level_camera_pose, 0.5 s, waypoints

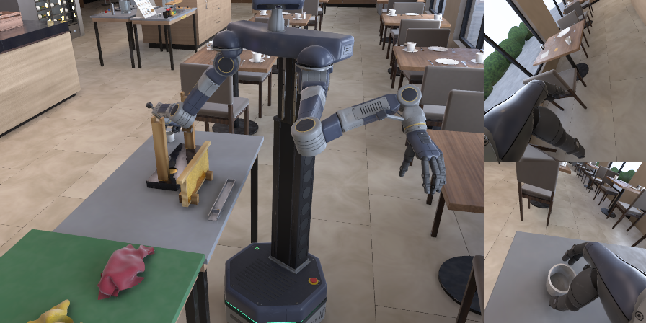R -407 921 2120, -25 94 24, 58 -5 81, 71, tips 15 4 125, 24 90 125, 6 90 125, -10 40 66, -21 39 59. L 475 602 1034, -7 99 -13, -29 10 95, 96, tips 15 12 123, 21 -106 124, 4 -106 125, -13 -107 122, -28 -104 102. Base. Camera 963, -1 46 89, 100 1 0
R398730780475594524558495581071t500500500i500500500m500500500r500500500l500500500 L619650509493599487471510595096t500500500i500500500m500500500r500500500l500500500 B500500500

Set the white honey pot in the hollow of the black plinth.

R398733780475594524558495581069t500502500i500498500m500498500r500500499 L619651508493599487471510595096
